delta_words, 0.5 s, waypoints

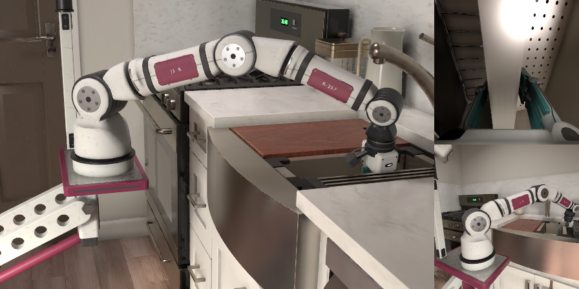R 381 543 1364, 4 97 24, -29 -21 93, 42. Camera 1355, 0 29 96, 100 -1 0

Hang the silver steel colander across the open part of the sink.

R left 15 up 113 near 27
